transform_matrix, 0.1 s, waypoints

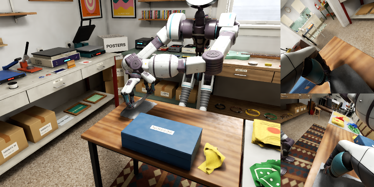R 516 -225 898, -18 -4 -98, 16 99 -7, 0, tips 19 49 154, 26 63 155, 6 62 154. L 744 -251 888, 2 18 -98, -99 13 1, 0, tips 21 -48 154, 30 -63 155, 6 -62 155. Base. Camera 1655 294 1456, -80 -42 -42, -45 89 -2
right matrix: -0.972 0.155 -0.177 0.516 0.165 0.985 -0.043 -0.225 0.168 -0.071 -0.983 0.898; gripper: 0.000; thumb: 0.019 0.049 0.154; index: 0.026 0.063 0.155; middle: 0.006 0.062 0.154
left matrix: -0.126 -0.992 0.017 0.744 -0.975 0.127 0.181 -0.251 -0.182 0.006 -0.983 0.888; gripper: 0.000; thumb: 0.021 -0.048 0.154; index: 0.030 -0.063 0.155; middle: 0.006 -0.062 0.155
base: 0.000 0.000 0.000

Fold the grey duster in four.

right matrix: -0.973 0.154 -0.171 0.517 0.161 0.986 -0.031 -0.212 0.164 -0.058 -0.985 0.886; thumb: 0.024 0.077 0.143; index: 0.028 0.045 0.148; middle: 0.007 0.057 0.151
left matrix: -0.121 -0.993 0.014 0.743 -0.976 0.121 0.181 -0.243 -0.182 0.008 -0.983 0.881; thumb: 0.024 -0.075 0.144; index: 0.028 -0.045 0.148; middle: 0.007 -0.054 0.151
